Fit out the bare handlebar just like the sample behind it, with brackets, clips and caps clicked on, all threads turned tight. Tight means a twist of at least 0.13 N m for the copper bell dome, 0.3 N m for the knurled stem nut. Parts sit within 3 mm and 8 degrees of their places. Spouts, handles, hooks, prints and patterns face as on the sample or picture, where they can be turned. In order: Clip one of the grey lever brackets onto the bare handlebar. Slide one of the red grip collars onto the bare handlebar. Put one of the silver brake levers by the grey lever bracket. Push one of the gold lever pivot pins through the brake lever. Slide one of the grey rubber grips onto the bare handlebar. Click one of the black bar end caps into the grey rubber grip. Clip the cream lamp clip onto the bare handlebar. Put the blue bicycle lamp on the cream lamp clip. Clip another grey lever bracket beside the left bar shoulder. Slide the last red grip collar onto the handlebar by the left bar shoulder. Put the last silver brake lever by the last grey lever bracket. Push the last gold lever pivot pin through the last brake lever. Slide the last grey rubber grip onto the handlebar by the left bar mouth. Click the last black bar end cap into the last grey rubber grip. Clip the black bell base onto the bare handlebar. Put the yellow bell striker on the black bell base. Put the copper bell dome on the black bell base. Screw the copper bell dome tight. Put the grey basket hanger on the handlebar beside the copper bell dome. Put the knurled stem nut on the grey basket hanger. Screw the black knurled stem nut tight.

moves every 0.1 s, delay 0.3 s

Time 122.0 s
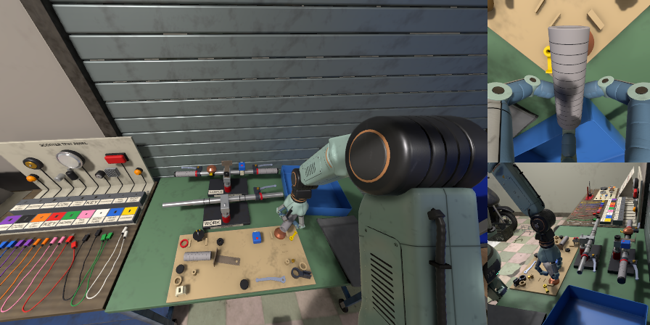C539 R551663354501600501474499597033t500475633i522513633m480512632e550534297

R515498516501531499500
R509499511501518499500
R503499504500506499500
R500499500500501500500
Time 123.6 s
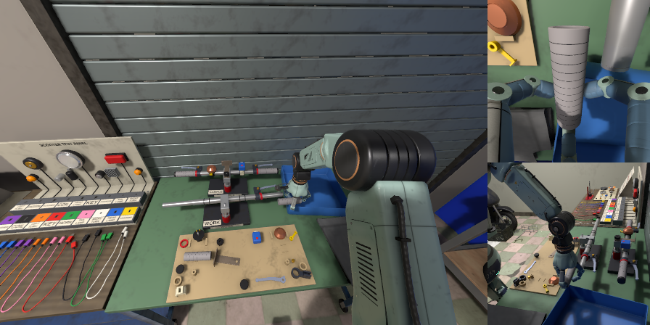C539 R558662374504600500540498591033t500475633i522513633m480512632e552544307

R526500503
R521499504
R510496512501500496500
R499493520501500493500
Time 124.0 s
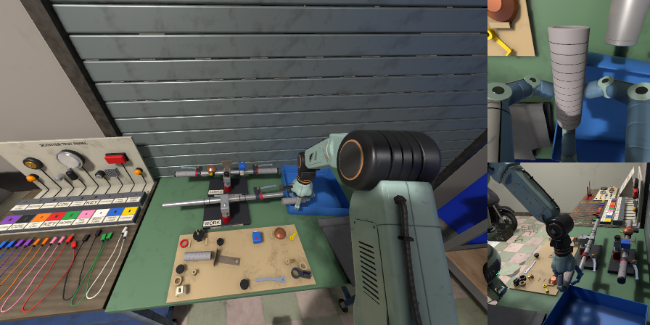C539 R564662375504600500540498591033t500475633i522513633m480512632e555544307

R494491523501500493500
R494492520501500494500
R493496511500500496500
R493499503
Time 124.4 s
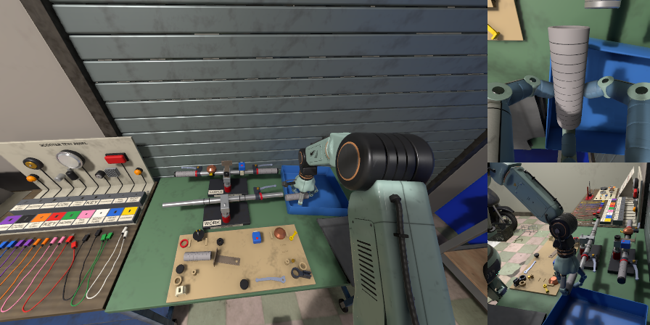C539 R568659381510599501540495591033t500475633i522513633m480512632e556546309

R494500499
R495500499
R497501500
R498503500500500501500
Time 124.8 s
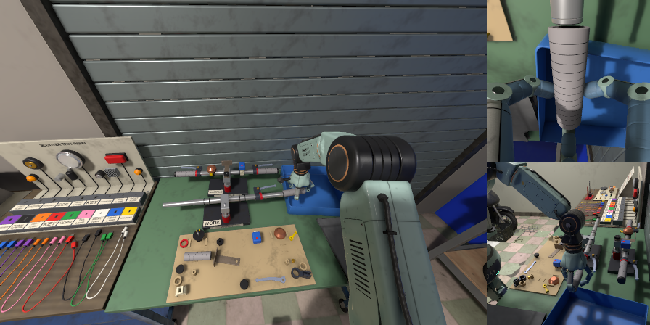C539 R565658385515599501540493591033t500475633i522513633m480512632e553549311

R499506500500500506500
R498507500499500510500
R497504500499500508500
R495502499
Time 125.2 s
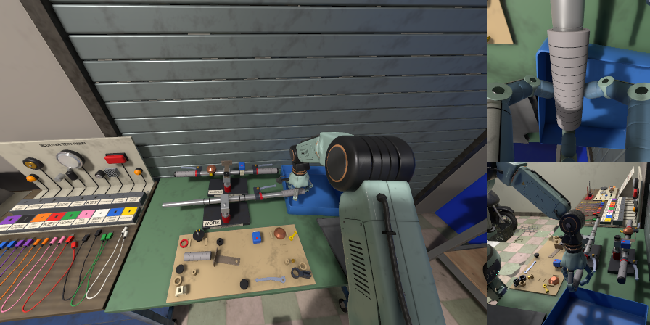C539 R564659385513599501540493591033t500476633i521513633m479512632e552549311

R492500498
R490500498
R490500499
R490500499
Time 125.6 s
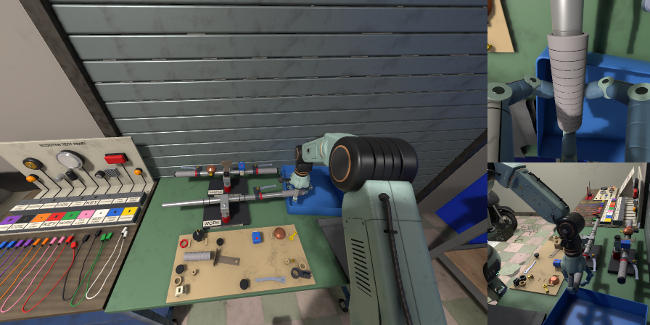C539 R562660385504600501540498591033t500476633i521514633m479513632e554550312

R489500498i498497498m504498499
R488501498m506496499
R490501499t500502499m508495499
hold
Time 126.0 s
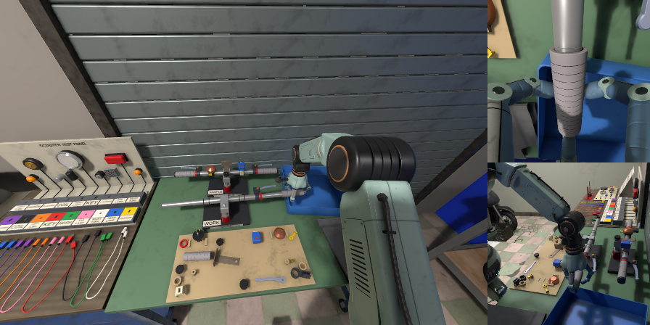C539 R560660384504600501540498591036t500476633i521514633m475515632e553550312

R492501499
hold
Ri499496499
R495501499
R498501500
R501500500
R502500500
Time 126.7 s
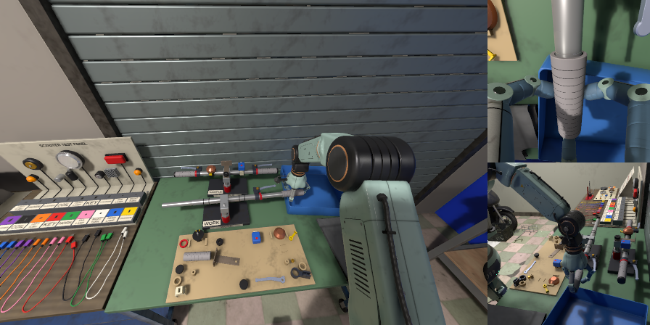C539 R558660384503600500540498591039t500476633i520515633m471517633e552549311

R501500500
hold
hold
hold
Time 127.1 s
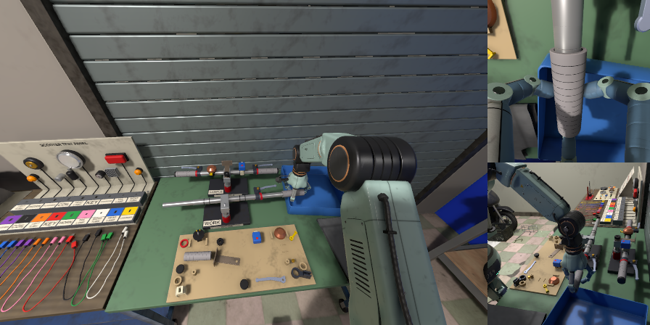C539 R560660384504600500540498591037t500475633i521513633m475515633e553549312

R501500500
R503500500i496499498m505497499
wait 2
R501500500
hold
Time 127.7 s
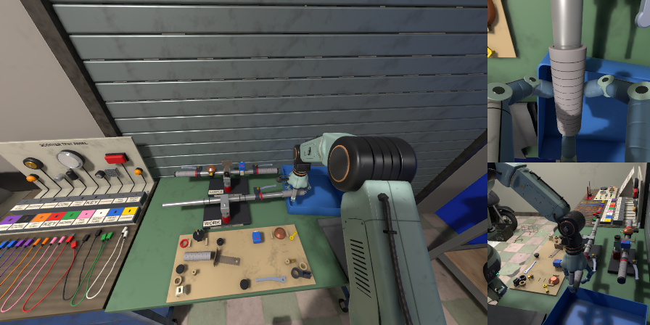C539 R561660385504600500540498591036t500475633i523512633m477514633e554549312

R500500500
R496500499i495498498m501499500
R491501499
R489501498503500500500
R487501498506500501500i498497498m504497499
R487500498512500501500
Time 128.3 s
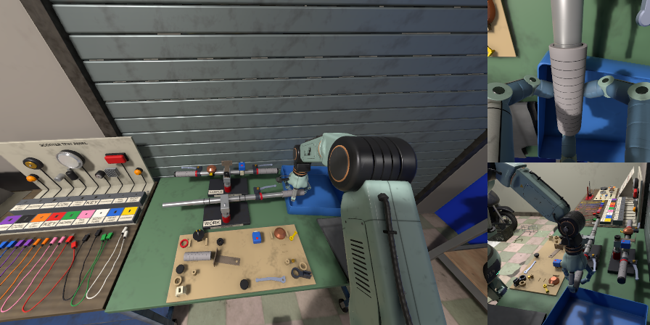C539 R561660385504600500540498591035t500475633i522513633m478513633e554549312

R487500498516500501500m509494498
R487500498517500502500
R487500498515500501500
R487501499504501499500
